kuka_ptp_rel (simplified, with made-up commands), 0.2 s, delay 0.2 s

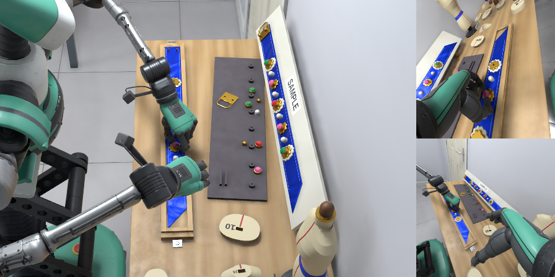R joints 74 97 -53 123 128 -61 -7, 389 -242 278, -21 37 -91, 80 60 6, 96, tips 15 -12 123, 21 106 124, 4 106 125, -13 107 122, -28 104 102. L joints 69 65 -87 126 55 -42 15, 406 108 23, 0 0 -100, -60 80 0, 7, tips 18 -31 106, 18 -62 108, 6 -45 63, -10 -43 56, -22 -41 51. Torso joints 208. Base. Camera 393 -1116 1305, 6 70 -71, 100 -6 2

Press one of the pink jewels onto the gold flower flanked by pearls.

R: PTP_REL {A1 0.00, A2 -0.05, A3 0.01, A4 -0.08, A5 0.00, A6 -0.04, A7 -0.02}
L: PTP_REL {A1 -0.06, A2 -0.15, A3 -0.03, A4 -0.22, A5 -0.03, A6 0.08, A7 -0.05}
L: GRIP(0.0)
